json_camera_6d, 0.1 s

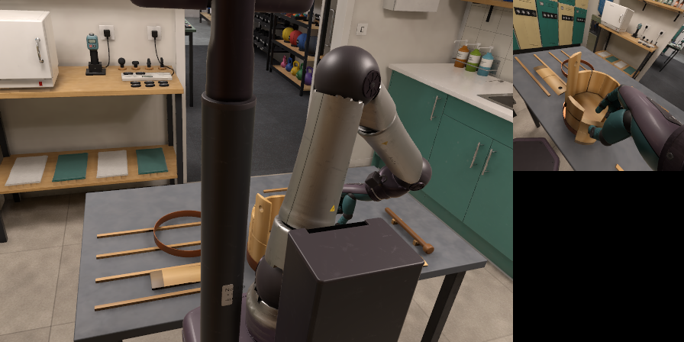R 171 128 992, -40 87 28, -65 -48 59, 15, tips 15 25 124, 15 68 125, 6 43 74, -10 40 66, -21 39 60. Base. Camera 729, 7 -88 -47
{"arm": {"position": [0.171, 0.128, 0.992], "rotation": [-0.647, -0.051, -0.761, -0.651, -0.483, 0.586], "gripper": 0.015, "thumb": [0.015, 0.025, 0.124], "index": [0.015, 0.068, 0.125], "middle": [0.006, 0.043, 0.074], "ring": [-0.010, 0.040, 0.066], "little": [-0.021, 0.039, 0.060]}, "base": [0.000, 0.000, 0.000]}

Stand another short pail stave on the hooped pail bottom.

{"arm": {"position": [0.170, 0.133, 0.995], "rotation": [-0.575, 0.082, -0.814, -0.778, -0.363, 0.513], "gripper": 0.015, "thumb": [0.015, 0.026, 0.124], "index": [0.015, 0.068, 0.125], "middle": [0.006, 0.043, 0.075], "ring": [-0.010, 0.041, 0.066], "little": [-0.021, 0.039, 0.060]}, "base": [0.000, 0.000, 0.000]}
